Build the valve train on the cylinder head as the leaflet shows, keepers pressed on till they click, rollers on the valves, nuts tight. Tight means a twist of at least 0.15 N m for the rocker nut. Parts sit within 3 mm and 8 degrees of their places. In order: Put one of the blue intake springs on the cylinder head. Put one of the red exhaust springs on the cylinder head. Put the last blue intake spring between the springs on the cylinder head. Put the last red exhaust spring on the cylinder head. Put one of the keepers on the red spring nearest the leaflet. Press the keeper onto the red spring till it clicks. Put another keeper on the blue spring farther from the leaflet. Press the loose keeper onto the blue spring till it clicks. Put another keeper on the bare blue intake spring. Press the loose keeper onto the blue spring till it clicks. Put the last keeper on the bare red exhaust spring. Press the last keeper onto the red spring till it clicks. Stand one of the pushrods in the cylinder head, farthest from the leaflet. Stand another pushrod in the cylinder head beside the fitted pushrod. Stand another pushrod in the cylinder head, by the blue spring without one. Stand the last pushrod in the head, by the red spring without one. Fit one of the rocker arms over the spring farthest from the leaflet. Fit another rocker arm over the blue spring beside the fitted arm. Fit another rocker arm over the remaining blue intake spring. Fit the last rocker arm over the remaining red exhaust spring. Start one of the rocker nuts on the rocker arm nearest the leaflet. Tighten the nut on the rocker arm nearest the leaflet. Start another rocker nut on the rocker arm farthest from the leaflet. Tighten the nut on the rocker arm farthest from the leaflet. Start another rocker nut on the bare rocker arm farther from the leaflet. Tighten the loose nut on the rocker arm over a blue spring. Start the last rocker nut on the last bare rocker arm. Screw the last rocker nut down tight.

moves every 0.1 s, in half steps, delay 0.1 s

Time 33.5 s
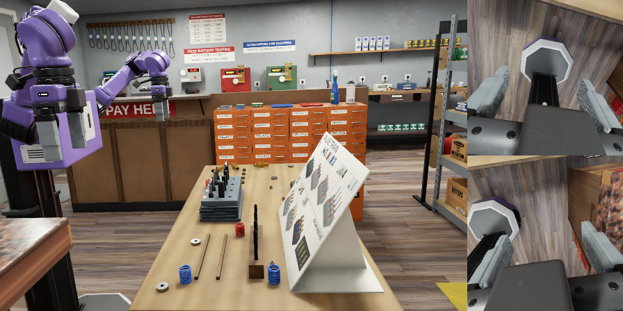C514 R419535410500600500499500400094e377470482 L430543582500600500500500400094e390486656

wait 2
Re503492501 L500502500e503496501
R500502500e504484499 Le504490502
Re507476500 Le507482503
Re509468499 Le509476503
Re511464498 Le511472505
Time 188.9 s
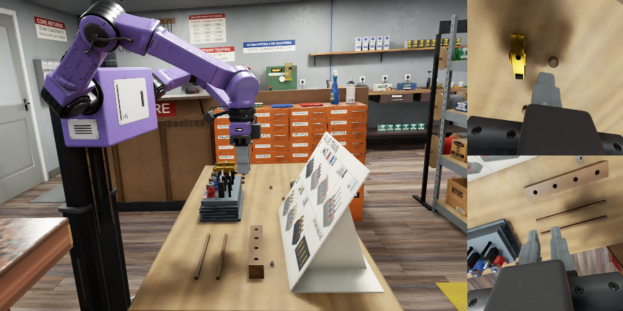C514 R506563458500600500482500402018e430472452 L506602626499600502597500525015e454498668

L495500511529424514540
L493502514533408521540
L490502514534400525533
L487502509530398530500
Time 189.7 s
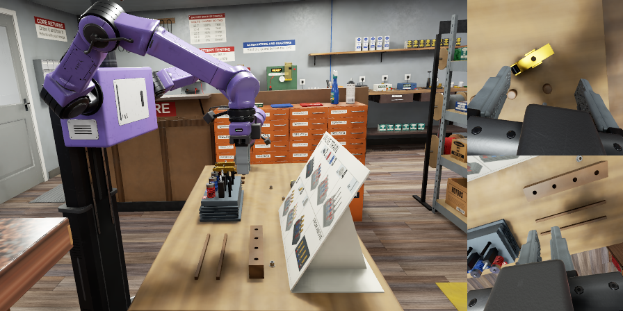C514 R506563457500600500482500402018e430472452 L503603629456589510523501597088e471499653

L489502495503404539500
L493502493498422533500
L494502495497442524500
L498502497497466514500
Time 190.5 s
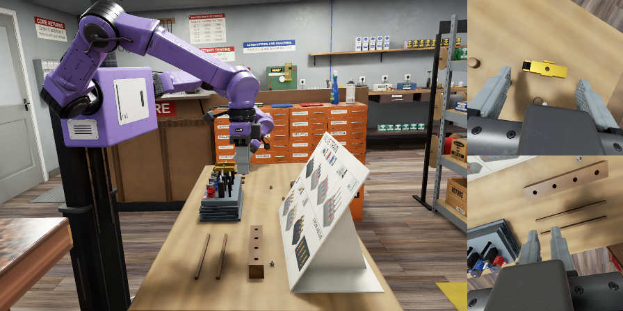C514 R506563457500600500482500402018e430472452 L501603628439577480468500595088e472507652

L501500497499480498500
L499500496500466500500
L501500494500458500500
L503502493500452500500
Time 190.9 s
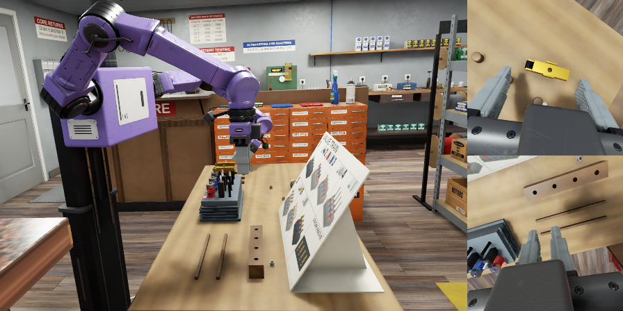C514 R506563457500600500482500402018e430472452 L501604627443577471454500589088e469507656

L504502492500450500500
L504500492500450500500
L504500492500450500500
L505500494499450498500
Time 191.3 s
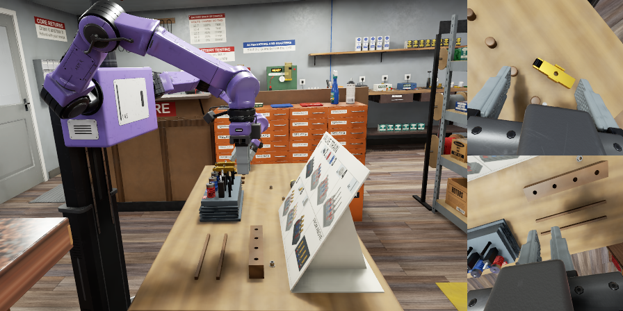C514 R506563457500600500482500402018e430472452 L502604626454577456430500572088e463509662

L505502494499450498500
L505500494499450498500
L507500495500448500500
L507500495498448501500
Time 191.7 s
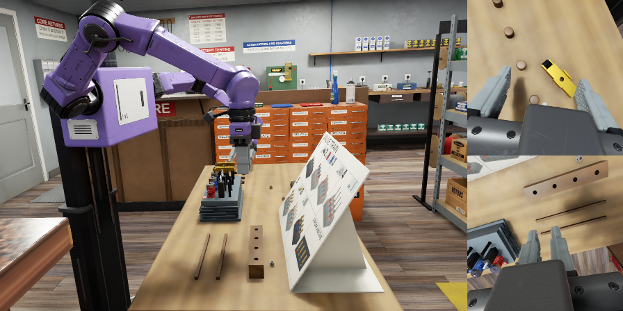C514 R506563457500600500482500402018e430472452 L503604625469577444413500549088e455510669

L506500498500450500500
L505500497500450500500
L508500497500450500500
L506502498500450500500
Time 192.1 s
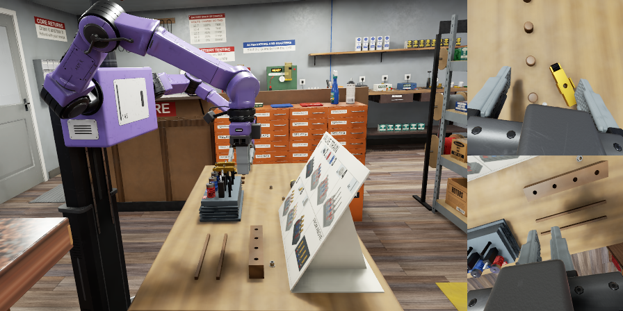C514 R506563457500600500482500402018e430472452 L504604624486577438402500521088e445513675

L506500498499450498500
L506500498499450498500
L506500498499450498500
L507500500500450500500
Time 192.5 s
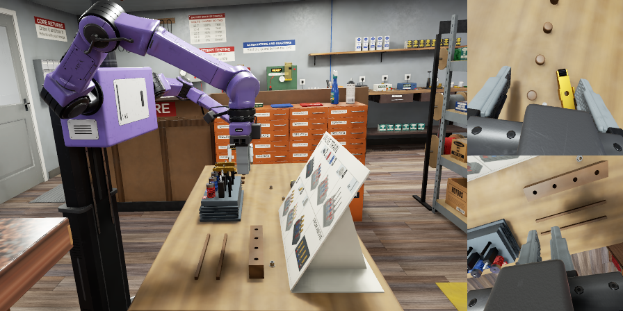C514 R506563457500600500482500402018e430472452 L505604624505577436400500492088e433519679

L508500502500450500500
L508500502500450500500
L507502503500450500500
L507502503500450500500
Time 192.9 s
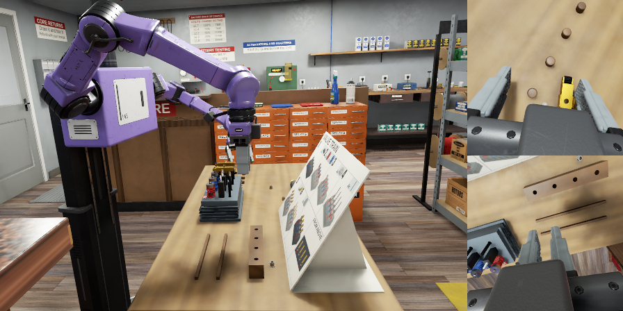C514 R506563457500600500482500402018e430472452 L507604624521577440405500468088e426522680

L505500504500450500500
L505500504499450498500
L505500504500450500500
L506502505500450500500
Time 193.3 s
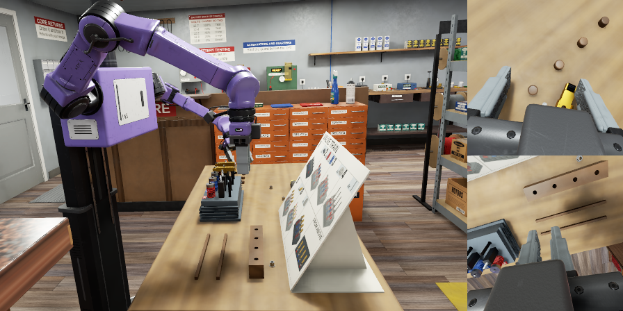C514 R506563457500600500482500402018e430472452 L508605625539577449421501439088e417524681

L506502505500450500500
L505500507500450500500e477508499
L503500508500448500500e451554488
L503498508499448498500e416616463
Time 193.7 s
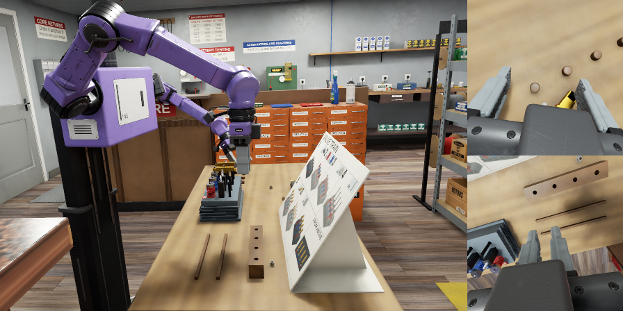C514 R506563457500600500482500402018e430472452 L508605626551577463441501419088e413525680

L505500507499448498500e401664432
L504500502499450498500e407676406
L503502501500450500500e428664387
L504500502500456500500e450630391
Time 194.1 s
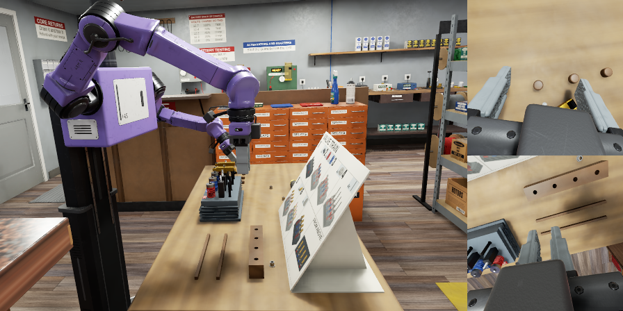C514 R505563458500600500482500402018e430472452 L509605628561577479467500406088e397552668

L504500502500470500500
L502500503500484500500
hold
L499500503
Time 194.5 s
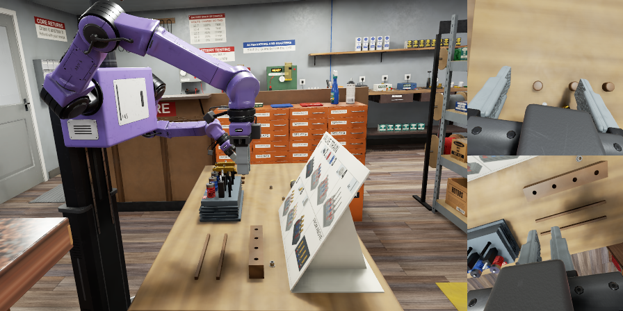C514 R506563457500600500482500402018e430472452 L509605628563577487480500402088e394561658

hold
hold
hold
L503484501501504509500
